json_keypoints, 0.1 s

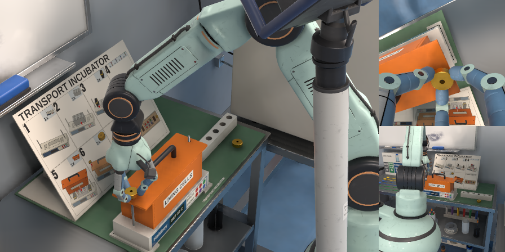R 384 249 945, 0 0 -100, 68 73 0, 22, tips 0 -19 146, 17 9 146, -16 10 146. Base. Camera -389 910 1884, 54 -59 -60, -74 -67 0
{"arm": {"points": [383.6, 249.0, 1065.1, 369.2, 233.6, 945.2, 397.9, 264.3, 945.1], "thumb": [0.0, -18.8, 145.9], "index": [16.8, 9.3, 146.2], "middle": [-16.3, 9.7, 146.2]}, "base": [0.0, 0.0, 0.000]}

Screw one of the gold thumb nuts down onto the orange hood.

{"arm": {"points": [383.0, 249.7, 1065.1, 370.2, 245.4, 945.1, 395.6, 253.9, 945.1], "thumb": [0.0, -6.1, 140.0], "index": [0.7, -1.0, 137.2], "middle": [-0.5, 0.1, 137.1]}, "base": [-0.1, 0.1, 0.000]}
